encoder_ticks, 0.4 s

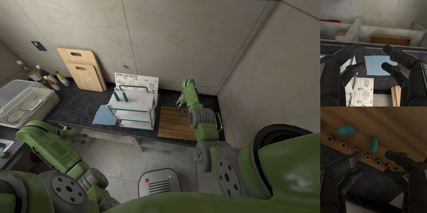R joints 10 24 43 17 149 101 34, 609 -292 136, 0 0 -100, -26 97 0, 40, tips 18 -28 147, 18 28 147, -18 27 146, -18 -28 146. L joints 44 -27 72 68 142 135 -16, 399 436 246, 22 -6 -97, 26 97 0, 32, tips 18 24 146, 18 -24 147, -18 -24 146, -18 24 146. Torso joints 838. Base. Camera 105 -14 896, 57 -9 -81, -16 -99 0
2161,2319,2538,2239,3740,3194,2437,40,18,-28,147,18,28,147,-18,27,146,-18,-28,146,2550,1746,2868,2820,3658,3580,1871,32,18,24,146,18,-24,147,-18,-24,146,-18,24,146,838,0,0,2048

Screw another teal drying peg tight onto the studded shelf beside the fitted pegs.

2167,2316,2539,2240,3742,3194,2431,40,18,-28,146,18,28,147,-18,27,146,-18,-27,146,2546,1733,2874,2831,3655,3584,1872,32,18,24,146,18,-24,147,-18,-24,146,-18,23,146,838,0,2,2048
